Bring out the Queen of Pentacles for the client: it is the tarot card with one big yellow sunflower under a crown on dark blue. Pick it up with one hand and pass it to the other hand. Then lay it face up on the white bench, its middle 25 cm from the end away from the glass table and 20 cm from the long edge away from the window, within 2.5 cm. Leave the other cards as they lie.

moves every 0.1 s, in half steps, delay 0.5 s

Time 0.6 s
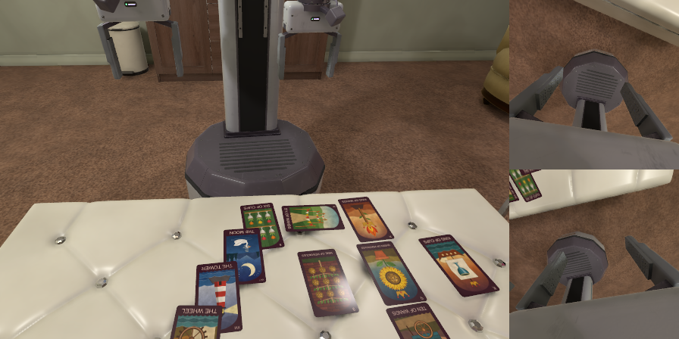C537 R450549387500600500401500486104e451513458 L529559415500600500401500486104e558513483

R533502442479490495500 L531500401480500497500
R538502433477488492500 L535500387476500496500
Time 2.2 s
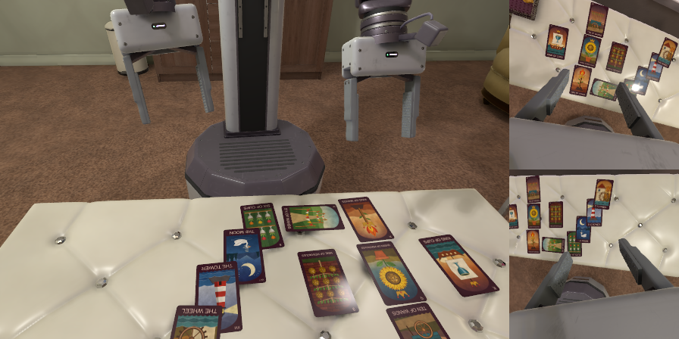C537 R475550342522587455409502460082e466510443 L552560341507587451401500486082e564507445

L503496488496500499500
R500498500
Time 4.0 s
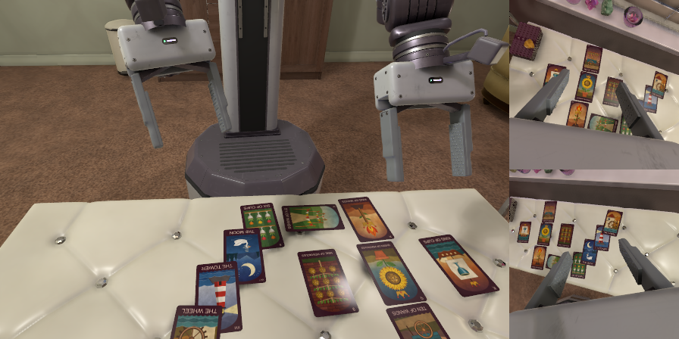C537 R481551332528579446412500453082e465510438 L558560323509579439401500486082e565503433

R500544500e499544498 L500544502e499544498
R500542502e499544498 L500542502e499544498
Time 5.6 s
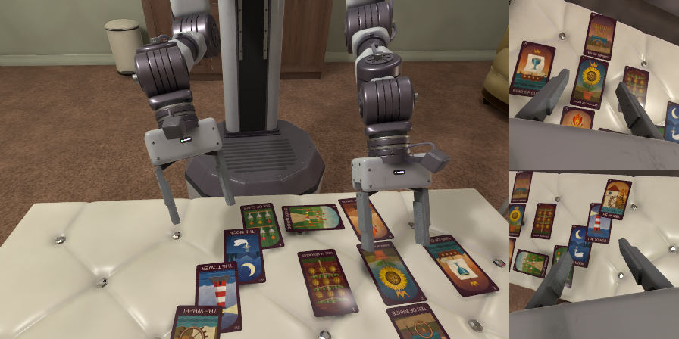C537 R481588332528579446412500453082e465546438 L558597323509579439401500486082e565539433

L500510502
L501522502
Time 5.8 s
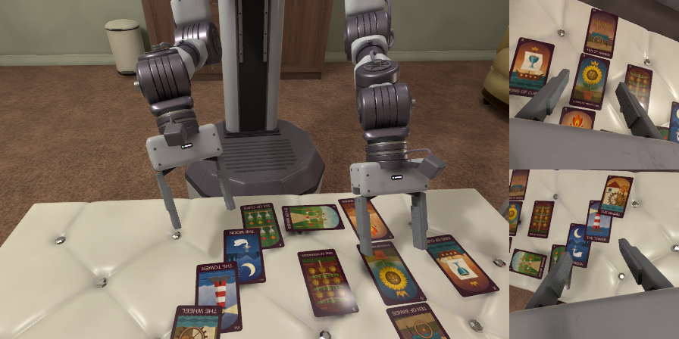C537 R481589332528579446411500453082e466548438 L558598323509579439401500486082e565541433

L502532500
R500498502 L502534500
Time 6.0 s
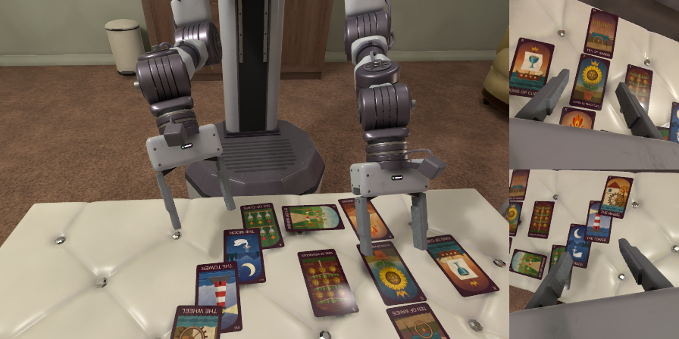C537 R481589332528579446411500453082e466548438 L558598323509579439401500486082e565541433

L500528500
L500520502500500500495
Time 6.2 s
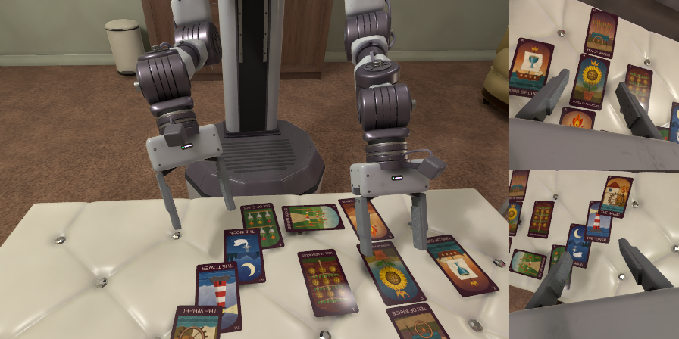C537 R481589332528579446412500453082e466548438 L558598323509579439401500486082e565541433

L500512500
L500512502500500500493
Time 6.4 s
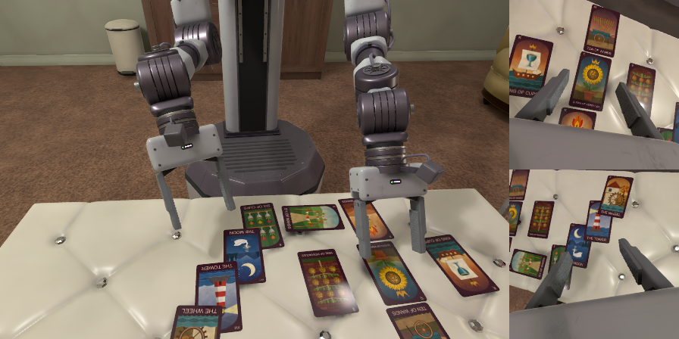C537 R481589332528579446412500453082e466548438 L558602323509579439401500486082e564541432

L500508502
L500504502498500500496
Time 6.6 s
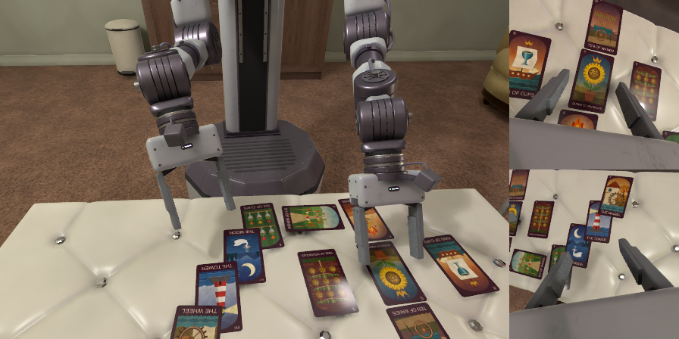C537 R481589332528579446412500453082e466548438 L558605322509579439401500486082e564540432

L501504502
L501504502500500500500
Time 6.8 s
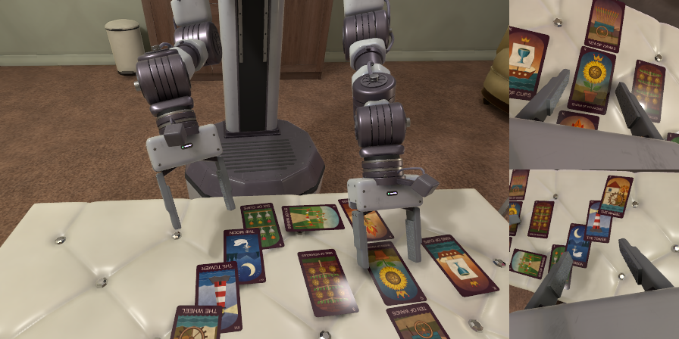C537 R481589332528579446411500453082e466548438 L559606322509579439401500486077e563540431

L501506502502500500496
hold
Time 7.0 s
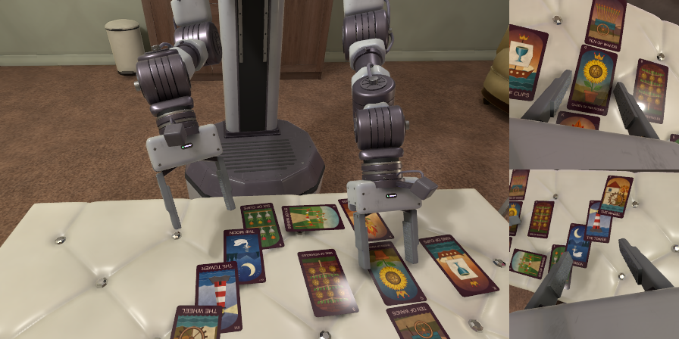C537 R481589332528579446412500453082e466548438 L558607322509579439401500486074e563540431

hold
L500506502500500500497
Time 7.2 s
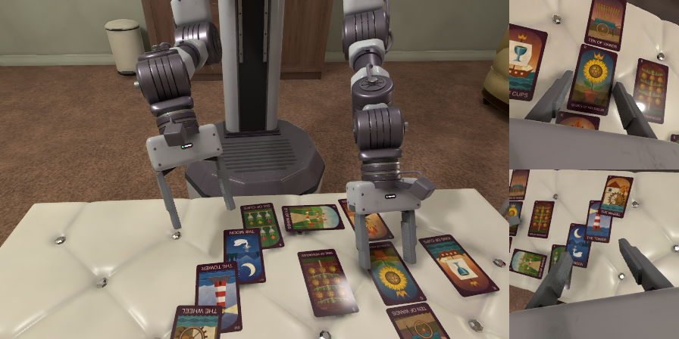C537 R481589332528579446412500453082e466548438 L558607322509578438401500486070e563540431

hold
hold
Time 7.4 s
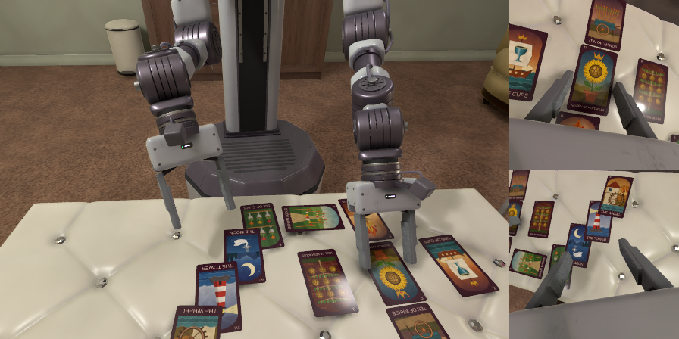C537 R481589332528579446412500453082e466548438 L558607322508578439401500486070e563540431

R506498501498492500497 L494484507502506500500
R512498503500482500500 L487464509502512500500
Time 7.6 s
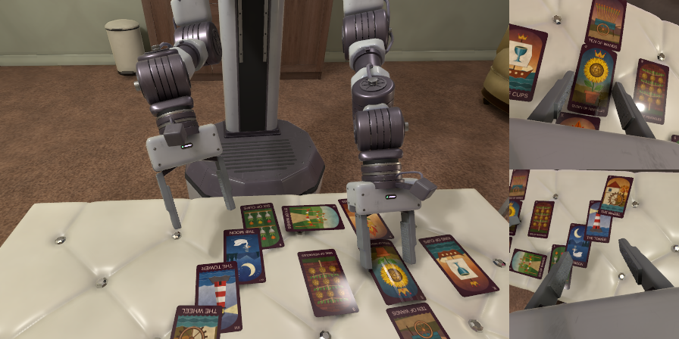C537 R481589332528579446412500453082e466548438 L559608322509579439401500486066e563540431

R519496507500472500500e505490470 L479448511500522500500
R520496509500466500500e496488460 L469452517500530500500
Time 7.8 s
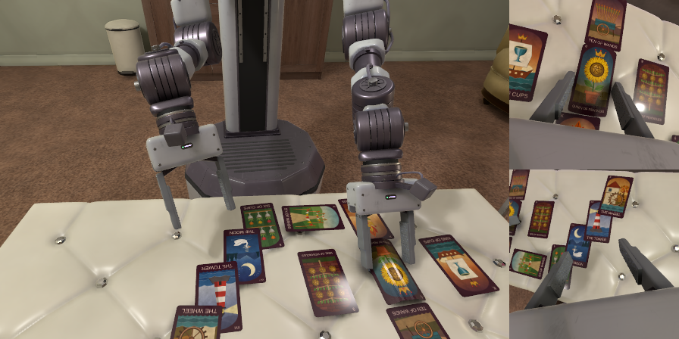C537 R481589332528579446412500453082e466548438 L559608322509578438401500486065e563540431

R520496509500464500500e495484453 L464462520500536500500
R522496510500462500500 L460468521500538500500
